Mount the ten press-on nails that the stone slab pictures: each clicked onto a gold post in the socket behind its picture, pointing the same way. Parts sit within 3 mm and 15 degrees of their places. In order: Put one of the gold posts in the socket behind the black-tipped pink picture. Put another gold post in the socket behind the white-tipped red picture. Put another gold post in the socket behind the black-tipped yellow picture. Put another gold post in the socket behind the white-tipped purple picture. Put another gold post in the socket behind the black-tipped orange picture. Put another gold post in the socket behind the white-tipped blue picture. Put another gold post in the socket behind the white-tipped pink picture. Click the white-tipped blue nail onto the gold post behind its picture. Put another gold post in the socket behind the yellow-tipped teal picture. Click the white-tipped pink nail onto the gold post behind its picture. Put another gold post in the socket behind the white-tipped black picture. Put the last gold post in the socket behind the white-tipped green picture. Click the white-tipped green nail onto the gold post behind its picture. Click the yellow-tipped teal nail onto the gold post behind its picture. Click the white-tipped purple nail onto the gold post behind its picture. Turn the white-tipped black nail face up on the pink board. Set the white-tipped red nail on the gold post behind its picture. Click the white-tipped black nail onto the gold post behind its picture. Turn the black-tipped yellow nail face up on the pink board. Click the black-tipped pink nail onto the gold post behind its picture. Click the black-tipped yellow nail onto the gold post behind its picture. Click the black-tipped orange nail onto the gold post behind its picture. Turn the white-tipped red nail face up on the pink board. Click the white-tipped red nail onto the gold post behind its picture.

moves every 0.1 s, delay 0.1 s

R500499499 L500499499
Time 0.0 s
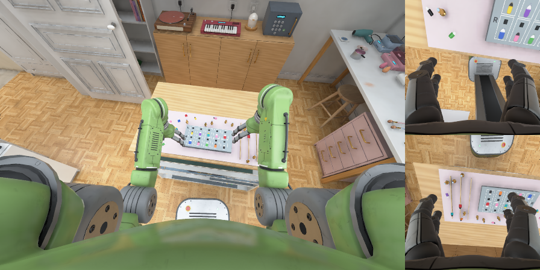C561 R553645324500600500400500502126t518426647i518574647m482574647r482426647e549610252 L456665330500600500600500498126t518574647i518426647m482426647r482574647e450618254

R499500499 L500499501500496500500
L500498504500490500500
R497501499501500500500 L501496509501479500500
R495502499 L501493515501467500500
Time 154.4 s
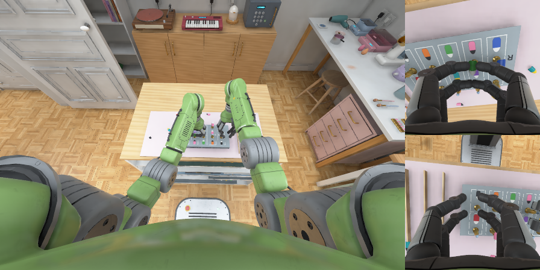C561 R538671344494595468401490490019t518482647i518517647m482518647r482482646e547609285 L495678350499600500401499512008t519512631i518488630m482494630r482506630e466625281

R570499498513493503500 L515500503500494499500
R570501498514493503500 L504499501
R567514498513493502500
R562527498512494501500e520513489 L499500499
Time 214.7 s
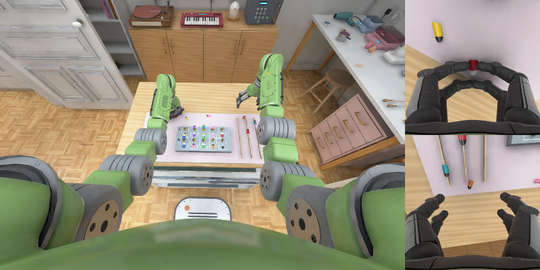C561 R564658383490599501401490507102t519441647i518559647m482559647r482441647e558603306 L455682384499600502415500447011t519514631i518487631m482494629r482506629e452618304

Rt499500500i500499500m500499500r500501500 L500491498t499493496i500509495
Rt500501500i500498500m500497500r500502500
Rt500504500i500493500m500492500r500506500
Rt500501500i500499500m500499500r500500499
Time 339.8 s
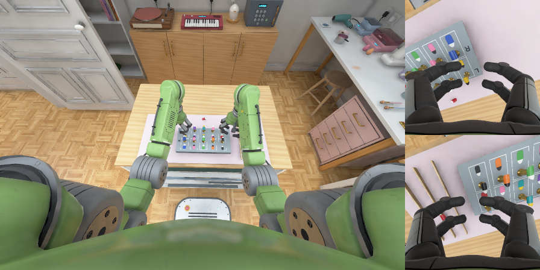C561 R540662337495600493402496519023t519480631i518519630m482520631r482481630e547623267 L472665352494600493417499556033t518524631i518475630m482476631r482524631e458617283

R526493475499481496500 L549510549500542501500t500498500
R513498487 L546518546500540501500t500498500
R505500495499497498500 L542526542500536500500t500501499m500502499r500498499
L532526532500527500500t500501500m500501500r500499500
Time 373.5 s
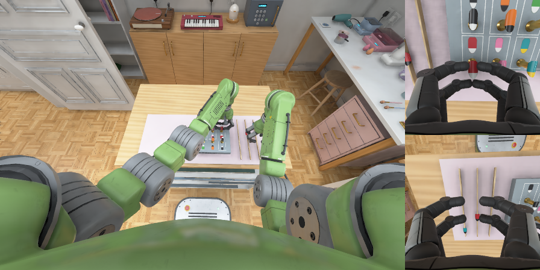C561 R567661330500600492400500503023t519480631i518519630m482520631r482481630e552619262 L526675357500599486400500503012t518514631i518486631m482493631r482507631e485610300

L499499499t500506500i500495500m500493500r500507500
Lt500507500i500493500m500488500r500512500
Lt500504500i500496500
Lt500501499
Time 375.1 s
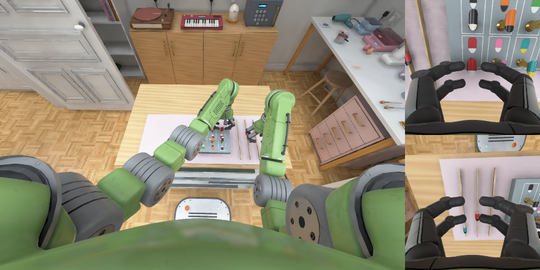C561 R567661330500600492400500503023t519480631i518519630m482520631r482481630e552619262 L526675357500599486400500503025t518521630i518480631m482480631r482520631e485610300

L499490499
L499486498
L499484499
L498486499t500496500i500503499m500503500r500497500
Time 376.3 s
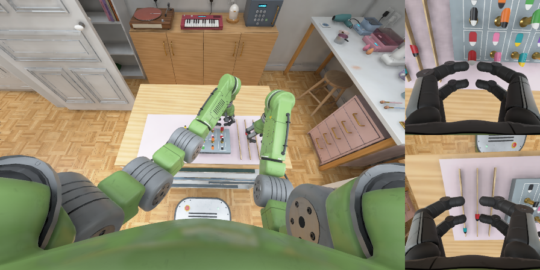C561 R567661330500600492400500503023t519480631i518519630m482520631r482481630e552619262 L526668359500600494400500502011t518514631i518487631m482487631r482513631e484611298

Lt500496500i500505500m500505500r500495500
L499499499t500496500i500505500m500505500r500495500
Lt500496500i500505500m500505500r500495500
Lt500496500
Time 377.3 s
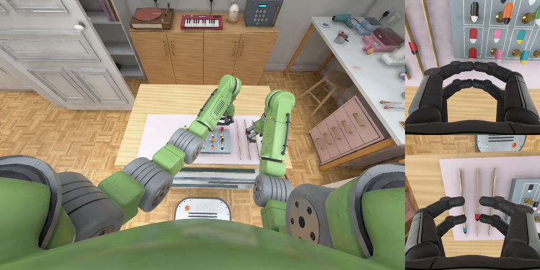C561 R567661330500600492400500503023t519480631i518519630m482520631r482481630e552619262 L526668360500600497400500502000t518508631i518495631m482494631r482506631e484611298

L499511500
L499508500m500504498r500496498
L498509500t500497498i500504498m500505497r500495497
L498510499t500496498i500505498m500507496r500493496
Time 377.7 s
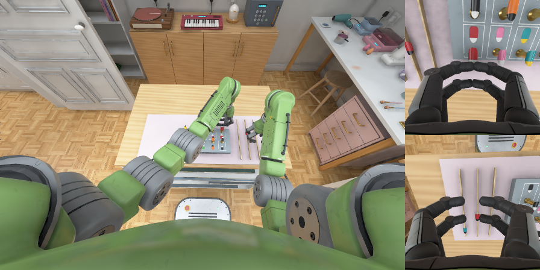C561 R567661330500600492400500503023t519480631i518519630m482520631r482481630e552619262 L527672361500600497400500502000t518508630i518496630m482494631r482506631e484612298

hold
hold
L499498498
L499491498
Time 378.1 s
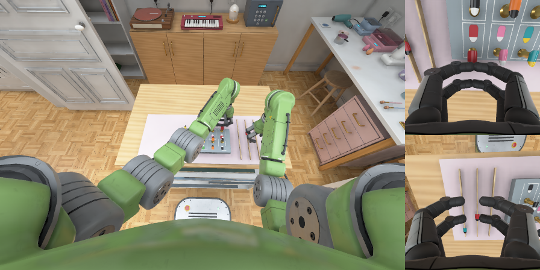C561 R567661330500600492400500503023t519480631i518519630m482520631r482481630e552619262 L527673362500600497400500502000t518508629i518496629m482494631r482506631e485612299

L499485500i500505498
L499482502t500496498i500507497m500508496r500492496
L499482504t500495497i500507496m500508495r500492495
L499484504i500508495m500509495r500491495
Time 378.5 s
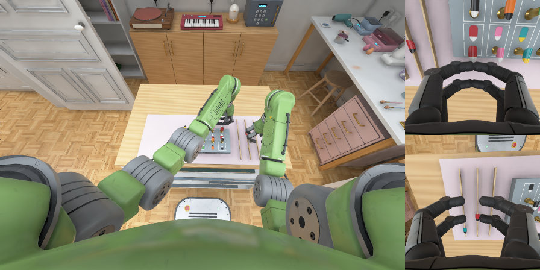C561 R567661330500600492400500503023t519480631i518519630m482520631r482481630e552619262 L526668362500600497400500502000t518507630i518496630m482494631r482506631e485609299

L499491503t500494497i500508495
L499496501
Lt500496498i500506497m500507496r500493496
Lt500499499i500502499m500504498r500496498
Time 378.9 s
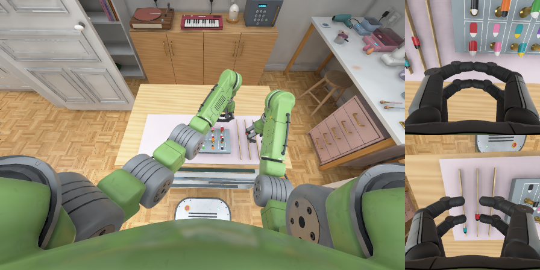C561 R567661330500600492400500503023t519480631i518519630m482520631r482481630e552619262 L526665363500600497400500502000t518507630i518496630m482494631r482506631e485608300

Lm500503498r500497498
Lt500499499
L499500498
L499503495i500502498m500503498r500497498
L499507492
L499510491t500499499
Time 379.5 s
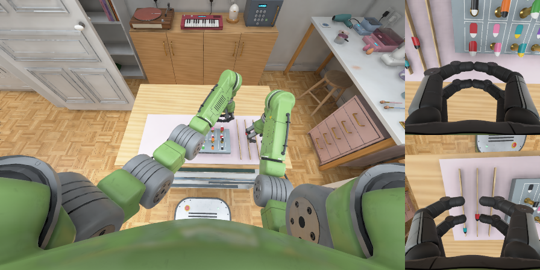C561 R567661330500600492400500503023t519480631i518519630m482520631r482481630e552619262 L526666362500600497400500502000t518508630i518495630m482494631r482506631e485610299

L499511492
L499509495
L499508498r500498498
L499508499m500502498
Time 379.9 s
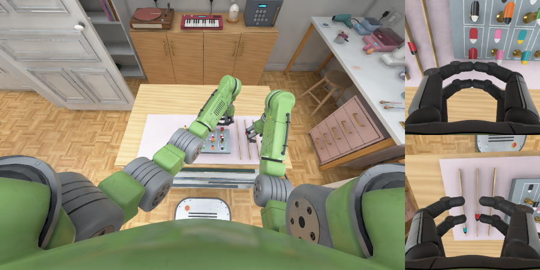C561 R567661330500600492400500503023t519480631i518519630m482520631r482481630e552619262 L526670360500600497400500502000t518508630i518495630m482494631r482506631e484612298

L499507499
L499505499
L499503499
Lt500497498i500505497m500506497r500494497
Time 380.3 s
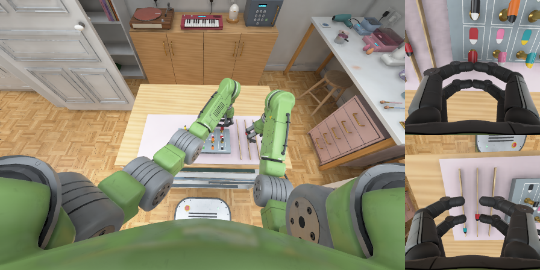C561 R567661330500600492400500503023t519480631i518519630m482520631r482481630e552619262 L526672360500600497400500502000t518508630i518495630m482494630r482506630e484612297

Lt500495497i500507496m500508495r500492495
Li500508496m500509495r500491495
Lt500495498
hold
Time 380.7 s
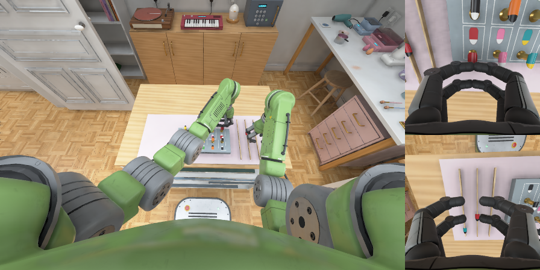C561 R567661330500600492400500503023t519480631i518519630m482520631r482481630e552619262 L526673360500600497400500502000t518508629i518496629m482494630r482506630e484612298

L499501499
L499502499t500495498
L498503499t500494498m500510496r500490496
L498504499
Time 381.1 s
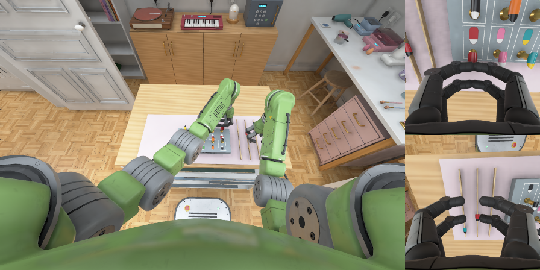C561 R567661330500600492400500503023t519480631i518519630m482520631r482481630e552619262 L527673361500600497400500502000t518507629i518496629m482494630r482506630e484612298

hold
hold
hold
L498504497
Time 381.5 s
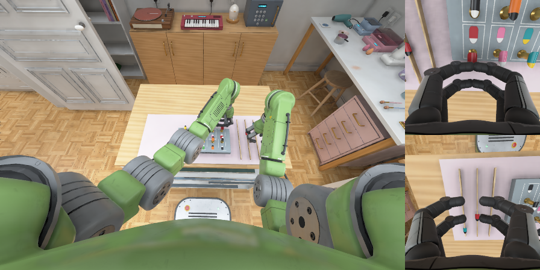C561 R567661330500600492400500503023t519480631i518519630m482520631r482481630e552619262 L527673361500600497400500502000t518507629i518496629m482494631r482506631e484612298

L498504495
R499499499 L498505494
L498505494i500508497
hold
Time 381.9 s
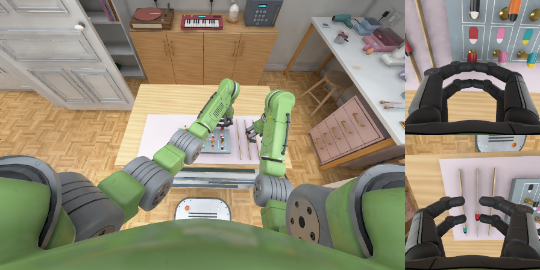C561 R567661330500600492400500503023t519480631i518519630m482520631r482481630e552619262 L526673360500600497400500502000t518507629i518496629m482494631r482506631e484613297

hold
L498505496
hold
hold
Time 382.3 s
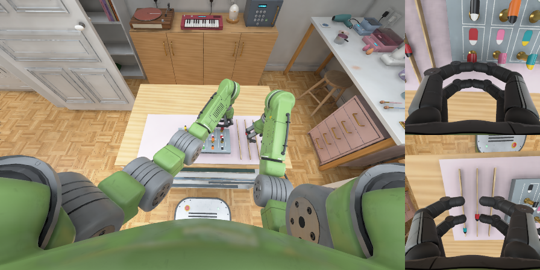C561 R567661330500600492400500503023t519480631i518519630m482520631r482481630e552619262 L526673360500600497400500502000t518507629i518496629m482494631r482506631e484613297

L498503498
L499501500
L499501501
L499500502i500508496
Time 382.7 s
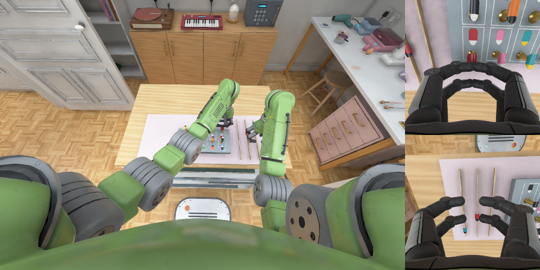C561 R567661330500600492400500503023t519480631i518519630m482520631r482481630e552619262 L526673360500600496400500502000t518507630i518496629m482494631r482506631e484612298

L499500503
L499501503
L499502502
L499504500
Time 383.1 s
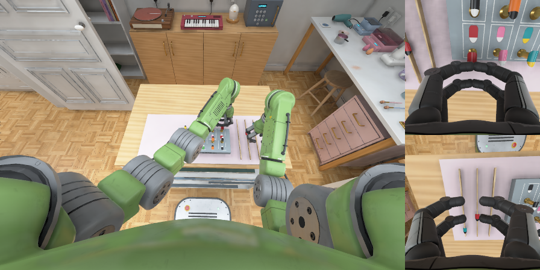C561 R567661330500600492400500503023t519480631i518519630m482520631r482481630e552619262 L526673362500600496400500502000t518507630i518496630m482494631r482506631e485611299

L499505500
hold
L498505499
hold
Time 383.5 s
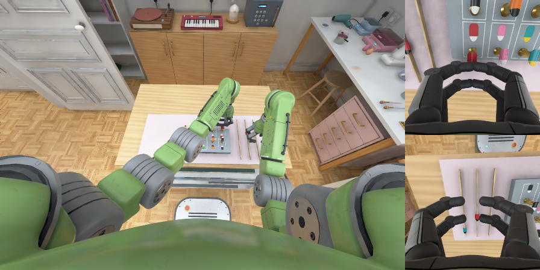C561 R567661330500600492400500503023t519480631i518519630m482520631r482481630e552619262 L527673362500600497400500502000t518507630i518496629m482494631r482506631e485611300

hold
L498503497
L498501496
L498499495
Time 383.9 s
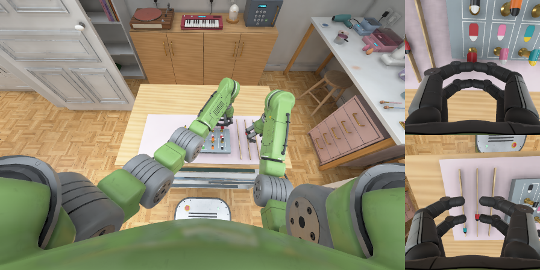C561 R567661330500600492400500503023t519480631i518519630m482520631r482481630e552619262 L526673362500600497400500502000t518507630i518496629m482494631r482506631e484612299

L498496494
L499493495
L499490497
L500488500
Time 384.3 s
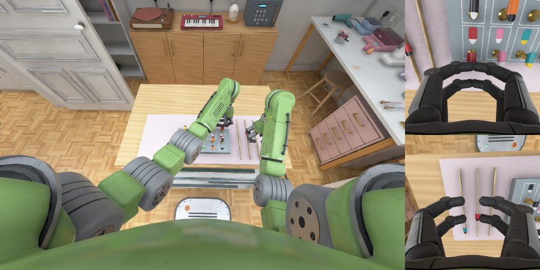C561 R567661330500600492400500503023t519480631i518519630m482520631r482481630e552619262 L526671360500600497400500502000t518507630i518496630m482494631r482506631e484612297

L500490502
L500492504
L499494504
hold
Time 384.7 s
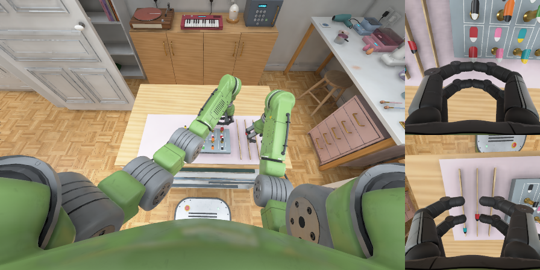C561 R567661330500600492400500503023t519480631i518519630m482520631r482481630e552619262 L527668362500600497400500502000t518507630i518496630m482494631r482506631e485610299

Lt500497498i500506497m500507496r500493496
Lt500499499i500503499m500503498r500497498
L499499499i500502499
Lt500499499
Lm500503497r500497497
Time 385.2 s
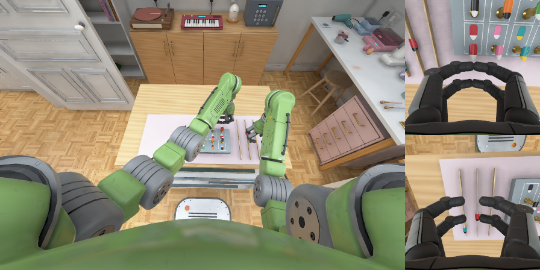C561 R567661330500600492400500503023t519480631i518519630m482520631r482481630e552619262 L526667362500600497400500502000t518508631i518495630m482494631r482506631e485610299

L499500499502500500500
L498500498508500500500
L498500496514500500500
L498500494518500499500t500499499
L499501494518500499500
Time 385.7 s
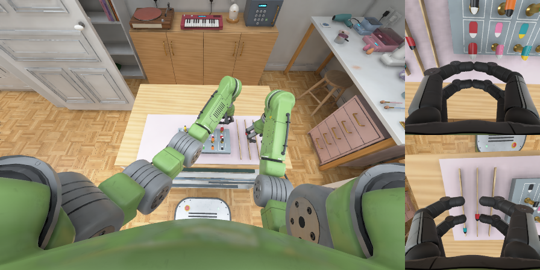C561 R567661330500600492400500503023t519480631i518519630m482520631r482481630e552619261 L526668362500600507400500502000t518508631i518495630m482494630r482506630e483615294

L499502495517500500500m500502499r500498499
L499502496514500500500
L499503498509500500500
L499504499
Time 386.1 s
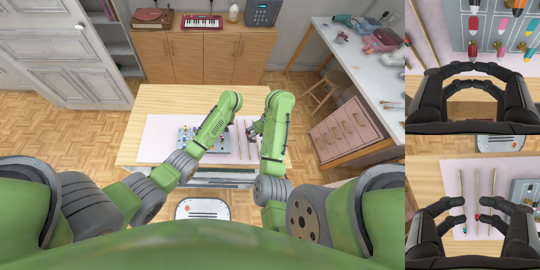C561 R567661330500600492400500503023t519480631i518519630m482520631r482481630e552619262 L526668361501596530400500502000t518508631i518495630m482494630r482506630e480625283

L499504498
L499504497
L499503497
L499503497
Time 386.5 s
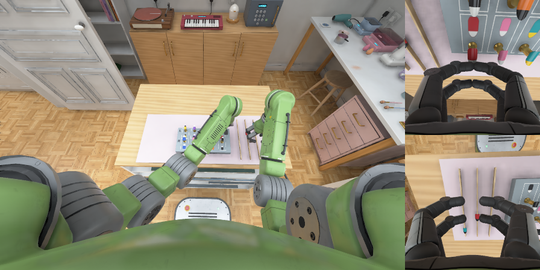C561 R567661330500600492400500503023t519480631i518519630m482520631r482481630e552619262 L526670361501595533400500502000t518508631i518495630m482494630r482506630e479627281

hold
Lt500497498i500504498m500505497r500495497
hold
Lt500496498i500505498
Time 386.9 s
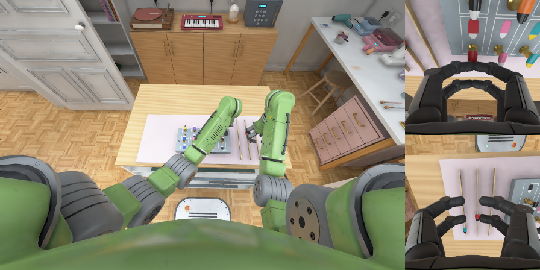C561 R567661330500600492400500503023t519480631i518519630m482520631r482481630e552619262 L526671360501595533400500502000t518508630i518496630m482494630r482506630e479627281

L499500499m500506497r500494497
L499497499t500496498i500506497m500507497r500493497
L499493499t500495498i500507497m500508497
L499488499498500500500t500495497i500508496m500509496r500491496
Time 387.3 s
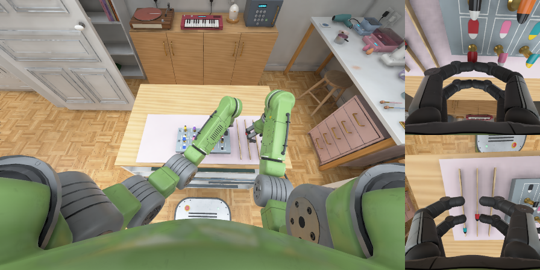C561 R567661330500600492400500503023t519480631i518519630m482520631r482481630e552619262 L526670360501595532400500502000t518508630i518496630m482494630r482506630e479627281

R498499500t500502499i500497500m500497500r500502500 L498486499495500500500t500494497m500510495r500490495
R491500505499500500500t500501499i500498499m500498499 L491489497494500500500m500509495
R482503512497500500500t500503498i500495498m500495498r500505498 L481494493495500500500
R467506525494500500500t500504500i500496500m500496500r500504500 L462497486495500500500
